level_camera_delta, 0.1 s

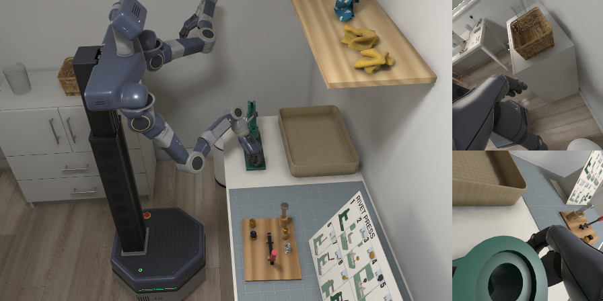R 85 1319 1448, 0 100 -2, 67 -2 -74, 13, tips 8 34 123, 24 65 126, 6 59 124, -10 41 60, -21 40 54. L -213 1072 2180, 5 99 13, 97 -7 22, 96, tips 15 12 123, 21 -106 124, 4 -106 125, -13 -107 122, -28 -104 102. Base. Camera 1359, -2 65 76, 100 3 0

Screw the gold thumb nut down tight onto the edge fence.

R501500501500500500527t508483502i499508499m500513502r500499505l500499503 L500500500 B500500500
